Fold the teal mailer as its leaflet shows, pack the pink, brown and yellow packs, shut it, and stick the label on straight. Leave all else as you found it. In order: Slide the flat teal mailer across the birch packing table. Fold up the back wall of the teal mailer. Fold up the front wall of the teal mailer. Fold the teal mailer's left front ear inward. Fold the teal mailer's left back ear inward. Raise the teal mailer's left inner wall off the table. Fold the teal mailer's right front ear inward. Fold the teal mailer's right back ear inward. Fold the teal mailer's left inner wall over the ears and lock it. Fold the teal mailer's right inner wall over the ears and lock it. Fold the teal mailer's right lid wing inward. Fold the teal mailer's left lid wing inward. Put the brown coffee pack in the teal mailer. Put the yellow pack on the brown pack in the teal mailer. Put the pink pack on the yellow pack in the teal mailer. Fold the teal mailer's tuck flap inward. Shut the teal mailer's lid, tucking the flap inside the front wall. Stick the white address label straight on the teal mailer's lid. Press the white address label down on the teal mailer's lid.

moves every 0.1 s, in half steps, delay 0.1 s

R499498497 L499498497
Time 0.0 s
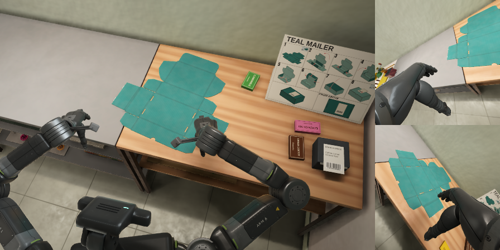C562 R505748370500600500489500599096t515488623i521606624m504606625r487607622l472604602e572735316 L400744377500600500511500401096t515512623i521394624m504394625r487393622l472396602e338726317

R499492497 L499492497
R500480496e496492500 L500478496e507500503
R498462495502500501500e494480499 L498462495503500499500e513494501
R499448493e494464495 L499448493e514482498
R499442493503500499500e490458498 L499444493502500501500e518476499
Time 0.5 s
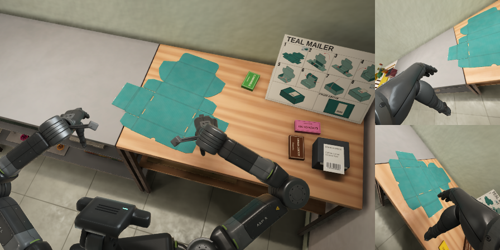C562 R505744369499600500489500599096t515488623i521606624m504606625r487607622l472604602e571733316 L400740377500600500511500401096t515512623i521394624m504394625r487393622l472396602e339725317

R499442497e490456498 L499442497e521470498
R498446499e491454496 L500446500e518466495
R500450500e495452491 L500450500e513462491
R498452499e495454491 L499454497e512464492
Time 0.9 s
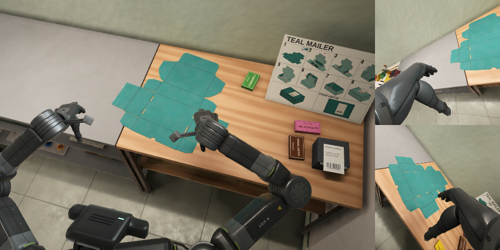C562 R505733369500600501489499599096t515488623i521606624m504606625r487607622l472604602e570725316 L400730376500600501511501401096t515512623i521394624m504394625r487393622l472396602e343720316

R498452499500500500500e494454493 L498454499e512464492
R498454499e494454493 L498454499e512464492
R498454499e495454491 L498456499e512464492
R499452497e494452493 L498452499e514464493
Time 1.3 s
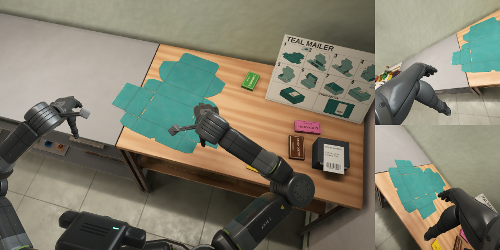C562 R505724369500600501489499599096t515488623i521606624m504606625r487607622l472604602e569716314 L400721376500600501511501401096t515512623i521394624m504394625r487393622l472396602e345712315

R498448499500500500500e494450493 L498450499e515462496
R500452500e496452494 L498452499e515464496
R498456499e495456496 L498458499498500499500e514470498
R498462499498500499500e495460496 L498464499e516476499
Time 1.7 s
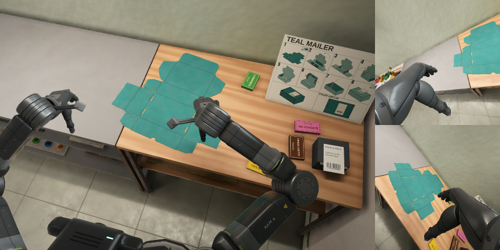C562 R505715369500600501489499599096t515488623i521606624m504606625r487607622l472604602e568707312 L400712376500600501511501401096t515512623i521394624m504394625r487393622l472396602e347705313

R498474499e499466493 L500474500e513486500
R500486500e500482496 Le513500501
L498498499
hold
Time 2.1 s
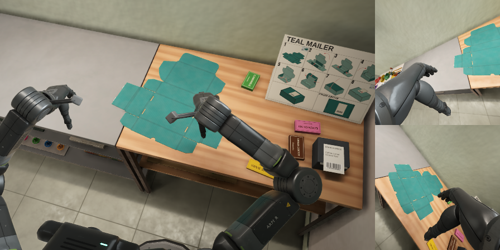C562 R505711370500600499489500599096t515488623i521606624m504606625r487607622l472604602e568700311 L400707377500600500511500401096t515512623i521394624m504394625r487393622l472396602e350703313

hold
hold
R497496497
B503502496
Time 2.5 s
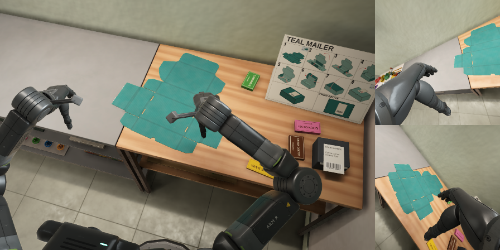C562 R505711370500600499489500599096t515488623i521606624m504606625r487607622l472604602e568701311 L400707377500600500511500401096t515512623i521394624m504394625r487393622l472396602e350703313

B511507486
B524514471
B536520456
B546525444
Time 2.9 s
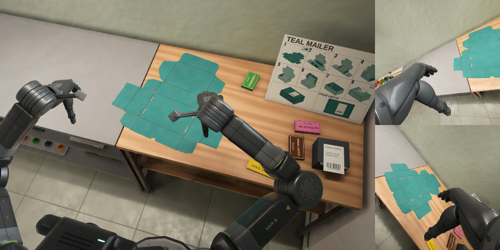C562 R508710371500600500494500600096t515488623i521606624m504606625r487607622l472604602e567701311 L404706384500600501506501400096t515512623i521394624m504394625r487393622l472396602e350703321

B553528437
B555529434
B555529434
B549526440
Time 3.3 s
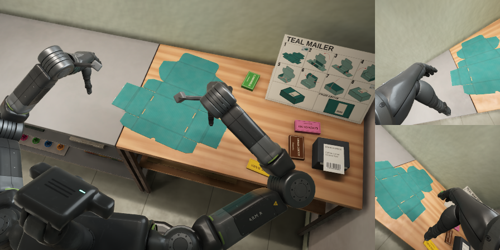C562 R516711381500600500513500599096t515488623i521606624m504606625r487607622l472604602e563701310 L416707414501600500487500401096t515512623i521394624m504394625r487393622l472396602e352703359

B542522449
B532517460
B520511475
hold
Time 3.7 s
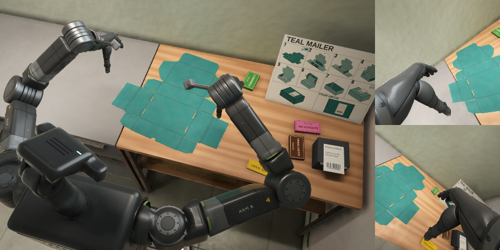C562 R524711387500600499527501596096t515488623i521606624m504606625r487607622l472604602e561701308 L429708433500600499473499404096t515512623i521394624m504394625r487393622l472396602e359703390

hold
hold
hold
hold
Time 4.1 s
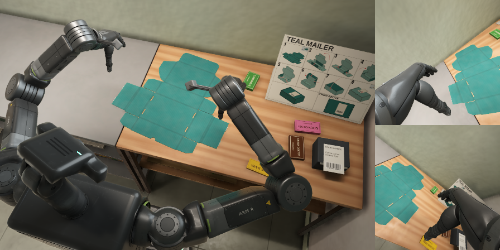C562 R525710385500600500528500596096t515488623i521606624m504606625r487607622l472604602e561700308 L430706432500600500472500404096t515512623i521394624m504394625r487393622l472396602e360703393

hold
hold
hold
hold
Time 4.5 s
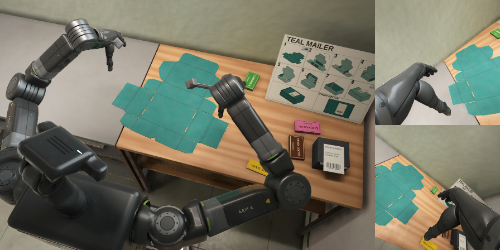C562 R524711387500600499527501596096t515488623i521606624m504606625r487607622l472604602e560701309 L430707433500600500472500404096t515512623i521394624m504394625r487393622l472396602e360703393

hold
hold
hold
Lt507496501i500497499m500499500
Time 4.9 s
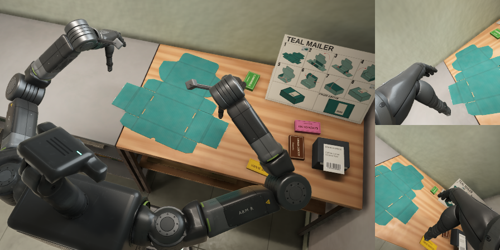C562 R525711386500600500528500596096t515488623i521606624m504606625r487607622l472604602e560701309 L430707433500600500473500404096t515512623i521394624m504394625r487393622l472396602e360703393

Lt537473501i501491496m500491499r500496499
Lt558443487i503475486m500478495r498487495l497496497
Lt550418467i505470479m500461483r496472485l494491493
Lt510412453i505470475m500465479r496469480l490484486
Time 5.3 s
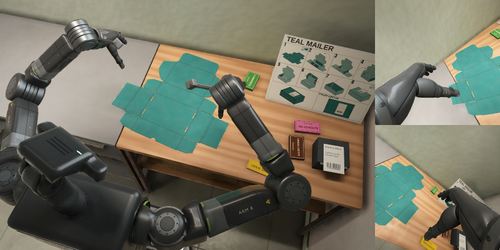C562 R524711386500600500527500596096t515488623i521606624m504606625r487607622l472604602e560701309 L430707433500600500473500404082t565475619i523379617m504378623r486384619l471395602e360703393

Lt486438464i503484485m500478483r497479484l491484485
Lt480468481m500491491r498489489l493487487
Lt486488493i500497496l497495494
Li500499499l499497496
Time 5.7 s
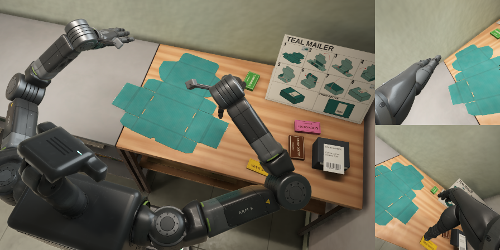C562 R525711386500600500528500596096t515488623i521606624m504606625r487607622l472604602e560701309 L430707433500600500472500404032t562400576i527358599m504348603r483357599l461378587e360703393

Rt507504501i500503499m500501500 Lt496497499
Rt537527501i501509496m500509499r500504499
Rt558557487i503525486m500522495r499513495l497504497 Li500499498
Rt550582467i505530479m500539482r496528485l494509493
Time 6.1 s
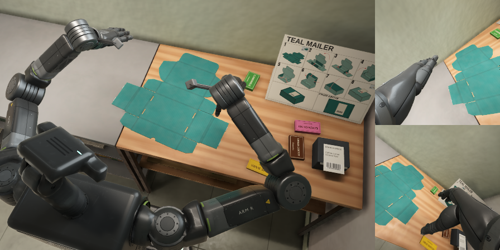C562 R525711386500600500528500596095t538501625i522611622m504612625r487609621l472604602e560701309 L430707433500600500472500404029t556396574i526357598m504347602r482355597l460377585e360703393

Rt511588453i505530475m500535479r496531480l490516486
Rt486562464i503516485m501522484l491516485 Li500500499
Ri501508491m501509491r498511489l493513487
Rt487510496l497505494 Li500499499
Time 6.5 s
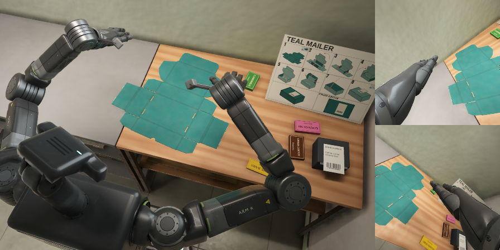C562 R525711386500600500528500596035t567596578i526641600m504651604r483642601l462619591e560701309 L430707433500600500472500404027t556396574i526360602m504347602r482355597l460377585e360703393

Rt492505498l499503496 Li501496495
Ri500503496r500501499
R495500497500500504500
R490502498501502512500t501500499
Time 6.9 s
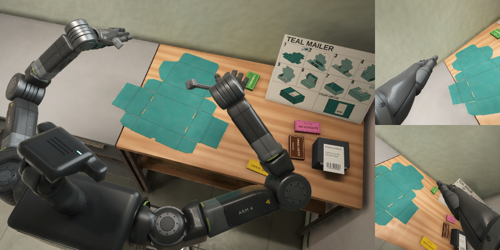C562 R524711386500600500527500596029t557603575i526641601m505653602r482645597l460623585e560701309 L430707433500600500472500404028t556396574i527360601m504347602r482355597l460377585e360703393

R484504497502506521500t501500499 Li500497496
R478506496500508529500t499500500
R469506495500510538500e506508483
R466504493499514546500e507504475
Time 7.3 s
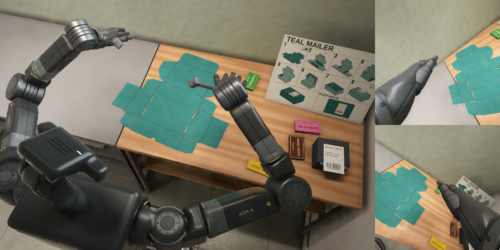C562 R521712386485599500531504595029t556604574i526641600m505653602r483645597l460623585e561702307 L430707433500600500472500404028t556396574i526359601m504347602r482355597l460377585e360703393

R460498490498518556500
R459492490497520565500
R457486489495524573500
R457474489491530582500e507512461
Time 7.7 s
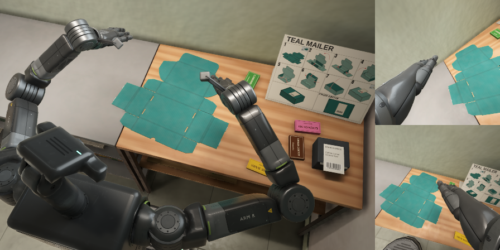C562 R512711385450586503537519591029t555604575i526641600m505653602r483645597l460623585e562704302 L430707433500600500472500404028t556396574i526359601m504347602r482355597l460377585e360703393

R458460491485534590500e508508460
R456446495481534597500e506508463
R446432502479530607500e504516469
R436420510476526614500
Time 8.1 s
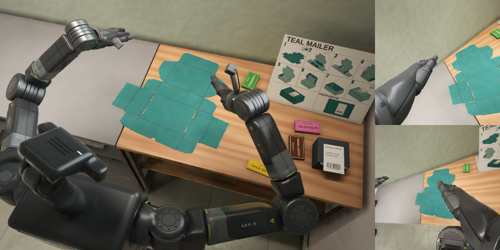C562 R502702384410543512535551579029t555604575i526641600m505653602r483645597l460623585e564706295 L431707433500600500472500404028t556396574i526359601m504347602r482355597l460377585e360703393

R435414516471522619500
R450410523465520623500
R473412529458518628500
R504418535449518633500
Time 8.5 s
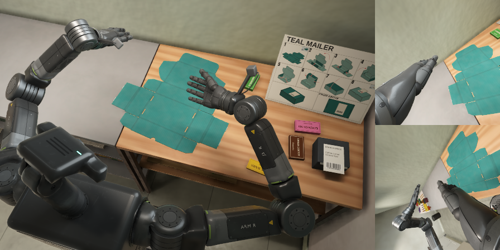C562 R492683388408470525492578563029t555604575i526641600m505653602r483645598l460623585e563711293 L430707433500600500472500404028t556396574i526359601m504347602r482355597l460377585e360703393

R532434541442518639500
R557458548434516642500
R573490556430514642500
R576522559429512639500
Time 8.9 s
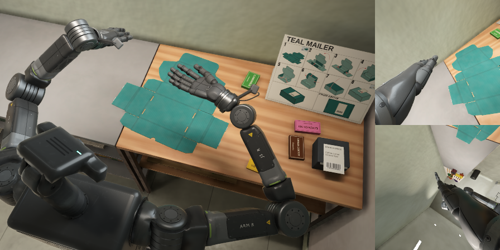C562 R501670398465425556430561538029t555604575i526641600m505653602r483645598l460623585e562718294 L430707433500600500472500404028t556396574i526359601m504347602r482355597l460377585e360703393

R565554559432510634500
R545584556435510626500
R524610549436510618500
R507632536433512610500
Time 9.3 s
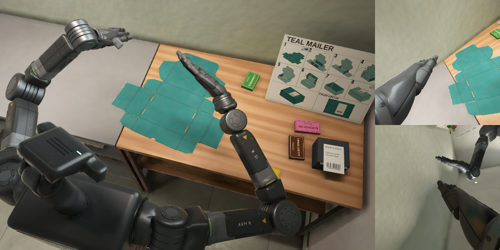C562 R515683411527456586404498529029t555604575i526641600m505653602r483645598l460623585e559727295 L431707433500600500472500404028t556396574i526359601m504347602r482355597l460377585e360703393

R493656525429512606500
R483682512426516598500
R477706498422520592500
R481716480418526586500e469552501
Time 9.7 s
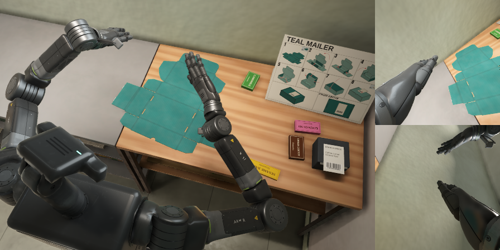C562 R515717416542525587425455549029t555604575i526641600m505653602r483645598l460623585e553738299 L430707433500600500472500404028t556396574i526359601m504347602r482355597l460377585e360703393

R497694459419532579500e482532492
R519652445426534569500e495514482
R529610436436534561500
R531580437444532554500
